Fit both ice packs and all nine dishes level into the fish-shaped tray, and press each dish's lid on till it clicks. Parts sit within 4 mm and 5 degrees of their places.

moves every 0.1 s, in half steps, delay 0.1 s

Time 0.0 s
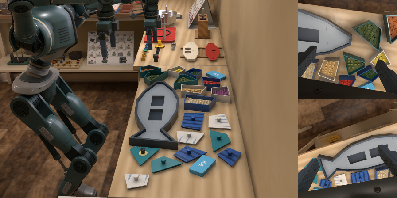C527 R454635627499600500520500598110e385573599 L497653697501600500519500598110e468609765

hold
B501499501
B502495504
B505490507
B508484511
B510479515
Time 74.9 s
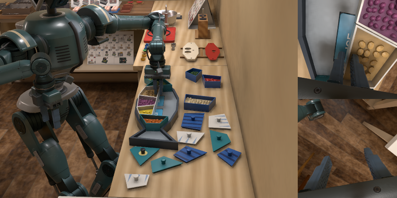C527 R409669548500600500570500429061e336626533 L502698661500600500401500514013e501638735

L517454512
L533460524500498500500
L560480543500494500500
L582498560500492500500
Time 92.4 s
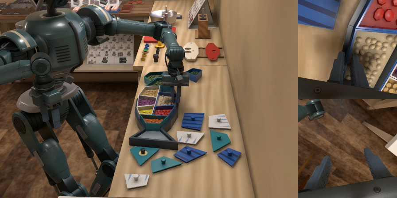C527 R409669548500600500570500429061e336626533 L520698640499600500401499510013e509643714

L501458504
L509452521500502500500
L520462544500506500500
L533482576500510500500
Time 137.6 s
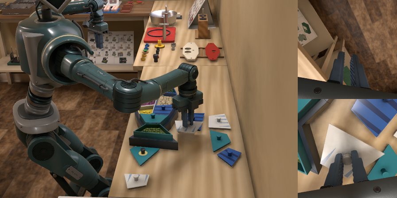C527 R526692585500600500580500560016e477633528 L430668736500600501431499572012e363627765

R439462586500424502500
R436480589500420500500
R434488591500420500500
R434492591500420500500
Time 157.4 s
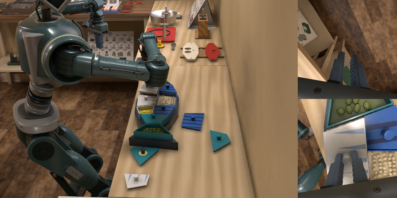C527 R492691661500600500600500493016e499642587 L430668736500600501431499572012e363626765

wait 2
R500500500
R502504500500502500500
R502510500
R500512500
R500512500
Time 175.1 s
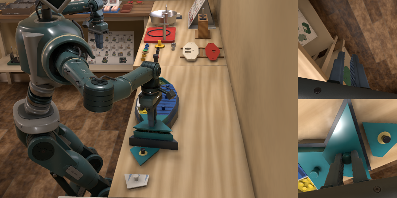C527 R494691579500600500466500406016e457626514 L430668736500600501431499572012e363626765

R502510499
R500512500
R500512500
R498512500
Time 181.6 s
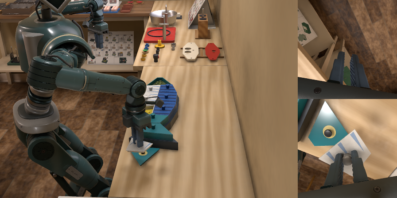C527 R482689551500600499547500412016e428608508 L430668736500600501431499572012e363626765

R511474627500560500500
R511474627500562500500
R511476627502562500500
R511476627502560500500
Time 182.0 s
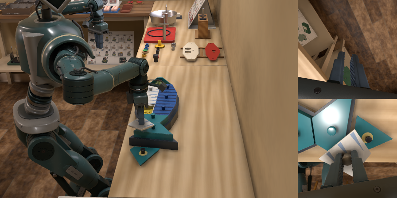C527 R484683578500600499504499400016e455624513 L430668736500600501431499572012e363626765

R511476627500560500500
R511488627500560500500e630568615
R510506622500558500500e606554620
R507530595500546500500
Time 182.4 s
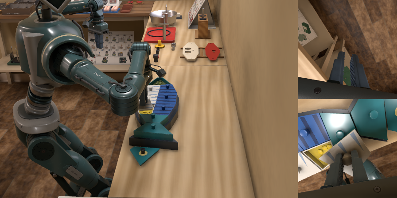C527 R486680605500600499461499408016e483640535 L430668736500600501431499572012e363626765

R503552561500530500500
R501554529502514500500
R501542511502506500500
R500522502
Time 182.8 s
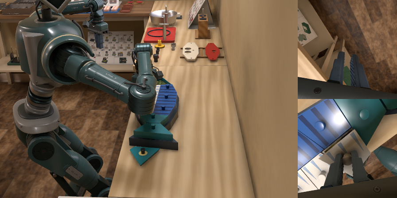C527 R487689617500600499444499417016e486647543 L430668736500600501431499572012e363626765

hold
R500500500
R500500500
hold
R500504502
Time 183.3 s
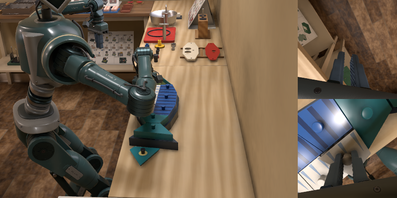C527 R487691617500600499443499418016e486647543 L430668736500600501431499572012e363626765

R499506504
R499510504
R501510502
R502512500
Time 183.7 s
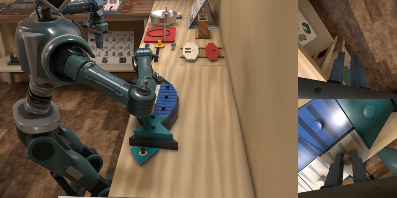C527 R487693618499600499444499417016e486648544 L430668736500600501431499572012e363626765

R500512500
R498510500
R500508500
R500510498
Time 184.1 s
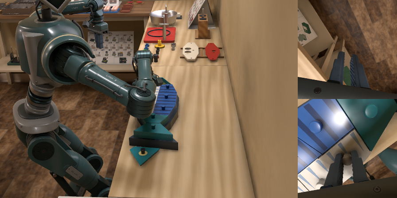C527 R487694618500600499444499417016e486649543 L430668736500600501431499572012e363626765

R500512498500500500500
R500514498
R500518498
R500500500500500500500
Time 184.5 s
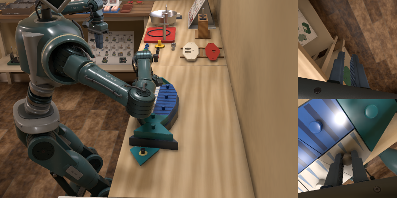C527 R487695618500600500444500417016e485649543 L430668736500600501431499572012e363626765

hold
hold
hold
hold
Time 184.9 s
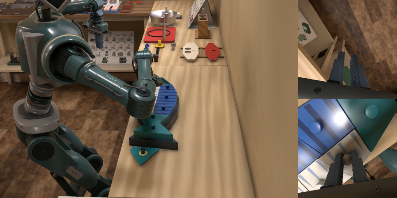C527 R487695618500600500444500417016e485649543 L430668736500600501431499572012e363626765

hold
R500500500500500500511
hold
hold
hold
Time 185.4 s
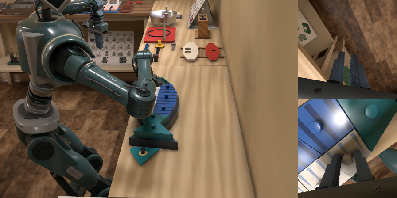C527 R487695618500600500444500417027e485649543 L430668736500600501431499572012e363626765

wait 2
R500480500
R500458494500496500500
R497450470500486500500
R496456441500474500500
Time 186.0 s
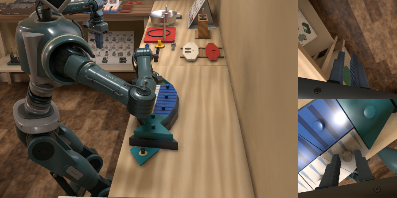C527 R487689617500600500446500416027e485645541 L430668736500600501431499572012e363626765

R494480408500462500500
R494502385500452502500
R494514375500446502500
R494518375500444500500
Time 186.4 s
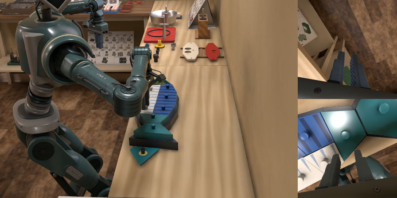C527 R486686596499600500473500404027e467633520 L430668736500600501431499572012e363626765

R492518374498444500500
R494518375498444500500
R495522381498448500500e393422473
R495528396500454500500
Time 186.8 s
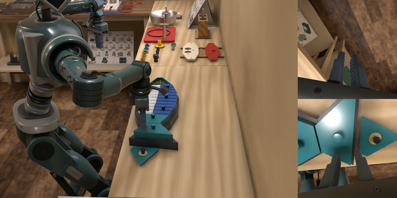C527 R485690569500600499514499401027e442614509 L430668736500600501431499572012e363626765

R498534434500470500500
R500536469498486500500
R500524492
hold
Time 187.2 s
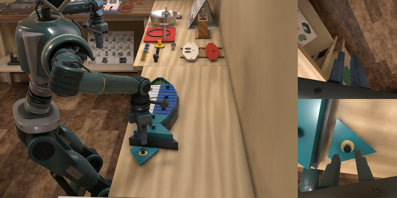C527 R484697557500600499532499405027e437610509 L430668736500600501431499572012e363626765

hold
hold
R500514502502500500500
R497528503
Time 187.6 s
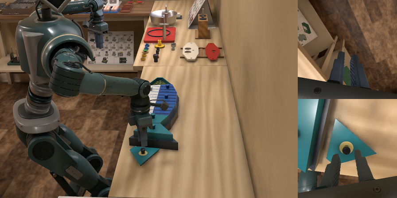C527 R484699557500600499532499405027e437611509 L430668736500600501431499572012e363626765

R497536503
R500536502
R500532500
R500524500
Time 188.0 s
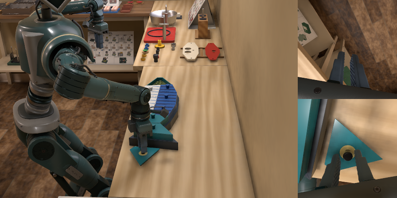C527 R484706558499600500532500405027e441613509 L430668736500600501431499572012e363626765

R500514500
hold
hold
R498500500500500500473
hold
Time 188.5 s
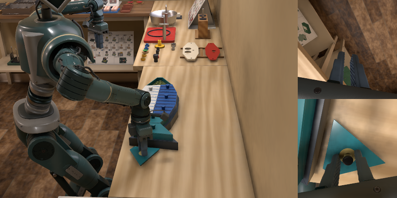C527 R484708558500600500532500405027e442614509 L430668736500600501431499572012e363626765

hold
hold
hold
hold
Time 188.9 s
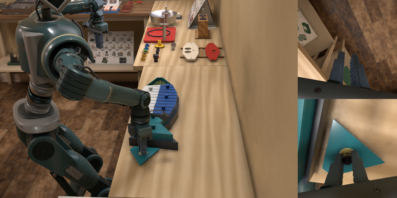C527 R484708558500600500532500405016e442614509 L430668736500600501431499572012e363626765

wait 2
R502478500
R502454500
R500424500
R500406502500502500500
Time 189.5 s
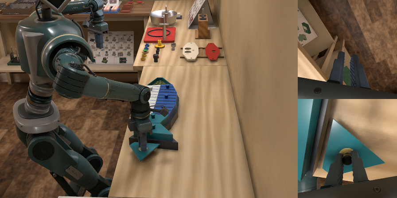C527 R484699558500600500532500405016e437610509 L430668736500600501431499572012e363626765

R500412516500504500500e474496498
R503432536501508502500
R512462569501514502500
R516488601500520502500
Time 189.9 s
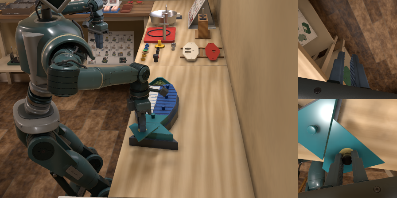C527 R485684565499600500526500403016e438613508 L430668736500600501431499572012e363626765

R518500618500524500500
R519500622500526500500
R516500624500526500500
R518500624500526500500e624588599
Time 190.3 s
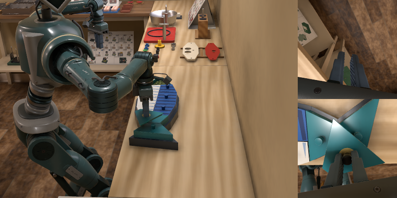C527 R489684591499600500507500400016e467633520 L430668736500600501431499572012e363626765

R518500624500526498500e609570614
R518500624500526498500e593556620
R516500626500526500500e581530619
R516498626500524500500e573490619
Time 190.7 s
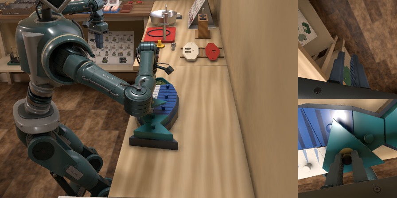C527 R492684618499600499488499401016e488645545 L430668736500600501431499572012e363626765

R518498624500524498500e558484620
R518498624502526499500e545478616
R516500624502526500500e533482616
R519500622502526500500e521488621
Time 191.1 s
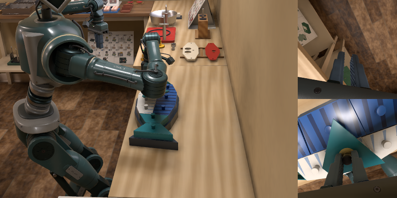C527 R496683644500600498470498405016e498641571 L430668736500600501431499572012e363626765

R518500624502526499500
R518498624502526499500
R517500620500524500500
R517504614500524500500
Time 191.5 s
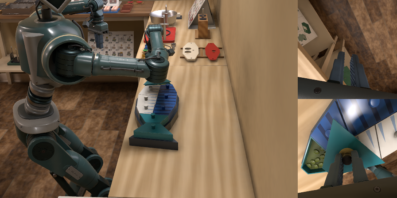C527 R500683671499600498452498412016e499639597 L430668736500600501431499572012e363626765

R513516588502518499500
R510530558502512499500
R508538527
R504536507
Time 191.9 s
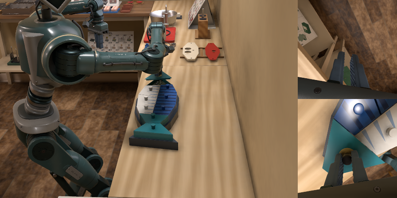C527 R502689684500600498444498417016e495640611 L430668736500600501431499572012e363626765

R502522500
hold
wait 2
R500502500
R500504502502502499500
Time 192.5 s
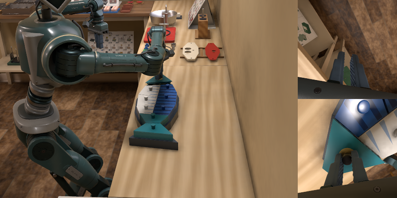C527 R502691685500600499444499417016e494641610 L430668736500600501431499572012e363626765

R500508502
R500510500
R500512500
R500512500
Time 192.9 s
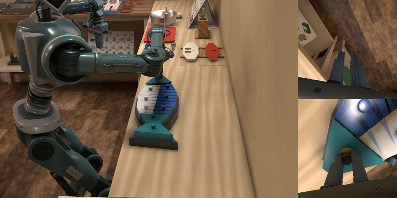C527 R502693685500600500443500418016e494642610 L430668736500600501431499572012e363626765

R500510500
R500508500
R500508500
R500510500
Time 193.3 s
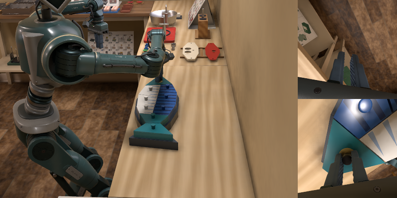C527 R502695685501600500443500418016e494643610 L430667736500600501431499572012e363626765

R500514500
R500516500
R500518500
R500520500
R502500500
R500500500
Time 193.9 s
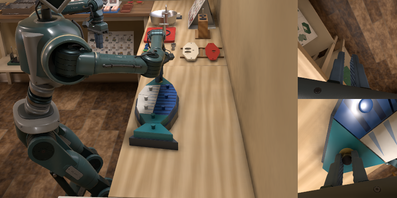C527 R502695685501600500443500418016e494643610 L430667736500600501431499572012e363626765

hold
hold
hold
hold
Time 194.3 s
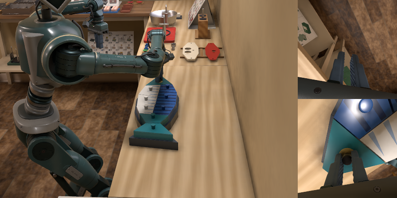C527 R502695685501600500443500418016e494643610 L430668736500600501431499572012e363626765

R500502500500500500511
hold
hold
hold
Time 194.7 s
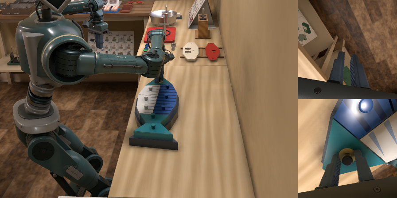C527 R502695685501600500443500418027e494643610 L430668736500600501431499572012e363626765

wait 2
R498478500
R499458496500500500540
R497444479500500500540
R495446453500500502540
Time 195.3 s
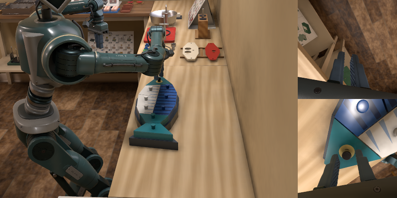C527 R501688683501600500443500418040e495640608 L430668736500600501431499572012e363626765

R493452420500500502540
R491460395500500500540
R490464384500500500540e519474385
R487466381500500502540e510466385
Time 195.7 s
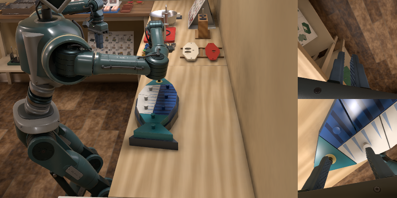C527 R500678663501600500443501418076e500636588 L430668736500600501431499572012e363626765

R487466379498500501534e500466385
R489466380e490464384
R489464380e478468381
R487464381
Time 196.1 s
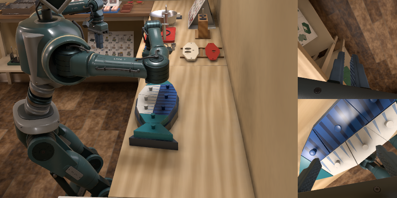C527 R498671637501600500443501418110e498629563 L430668736500600501431499572012e363627765

R487466381
R489468380
R489464380500500502500
R489464382
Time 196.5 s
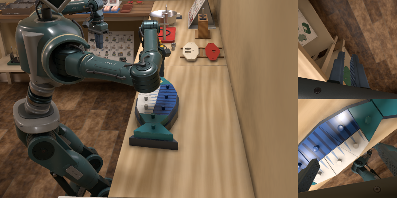C527 R495663612501600500443500418110e487626539 L430668736500600501431499572012e362626765

R489468388
R490470399
R492478424
R494486449
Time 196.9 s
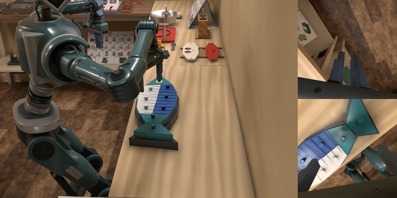C527 R493657591500600500443500418110e471624522 L430668736500600501431499572012e362626765

R498492475
hold
hold
hold
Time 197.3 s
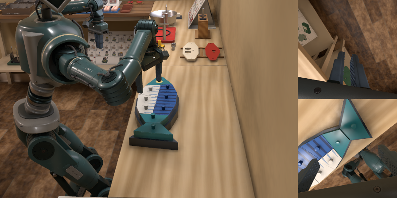C527 R493656588500600500443500418110e468624520 L430668736500600501431499572012e363626765

hold
hold
hold
hold
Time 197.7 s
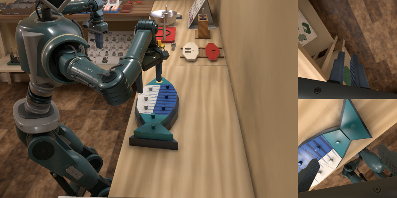C527 R493656588500600499443499418110e468624520 L430668736500600501431499572012e363626765

hold
hold
hold
hold
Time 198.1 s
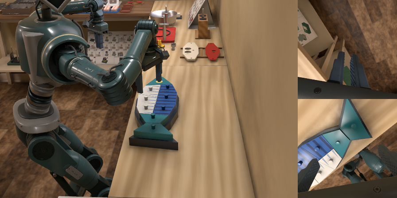C527 R493656588500600499443499418110e468624520 L430668736500600501431499572012e363626765

done
